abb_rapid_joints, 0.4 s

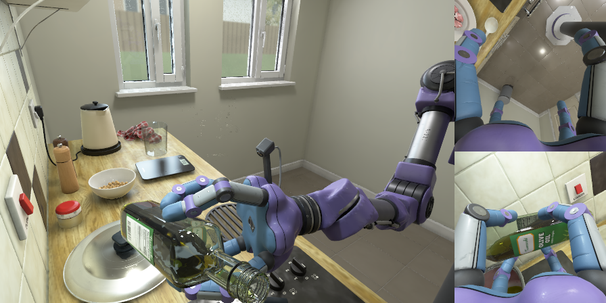R joints 34 -12 79 -43 -31 -154, 907 -228 263, 97 -25 4, -4 -32 -95, 73, tips 0 -46 177, 42 -9 176, -7 47 177, -46 12 177. L joints 24 147 122 -63 105 -106, 329 363 449, 0 0 -100, 0 -100 0, 195, tips 0 110 179, 110 0 179, 0 -110 179, -110 0 179. Camera 996 22 494, -51 -76 -39, -84 54 4
T_ROB_R: MoveAbsJ [33.8,-11.7,79.2,-43.2,-30.7,-154.0], vmax, fine, tool0;
T_ROB_R: g_MoveTo 73.4;
T_ROB_R: Set_thumb [0.0,-45.9,177.1];
T_ROB_R: Set_index [41.7,-9.2,176.1];
T_ROB_R: Set_middle [-6.6,47.1,177.5];
T_ROB_R: Set_ring [-45.8,12.5,176.9];
T_ROB_L: MoveAbsJ [24.2,146.6,121.8,-63.4,105.3,-106.3], vmax, fine, tool0;
T_ROB_L: g_MoveTo 195.4;
T_ROB_L: Set_thumb [0.0,109.8,178.8];
T_ROB_L: Set_index [109.9,0.0,178.8];
T_ROB_L: Set_middle [0.0,-109.9,178.8];
T_ROB_L: Set_ring [-109.9,0.0,178.8];

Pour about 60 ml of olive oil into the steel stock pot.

T_ROB_R: MoveAbsJ [34.9,-11.6,82.1,-29.2,-40.1,-145.6], vmax, fine, tool0;
T_ROB_R: g_MoveTo 58.5;
T_ROB_R: Set_thumb [0.0,-25.0,169.1];
T_ROB_R: Set_index [13.3,0.0,164.2];
T_ROB_R: Set_middle [0.0,12.7,163.6];
T_ROB_R: Set_ring [-12.3,-0.4,164.0];
T_ROB_L: MoveAbsJ [24.3,146.5,121.8,-63.5,105.3,-106.3], vmax, fine, tool0;
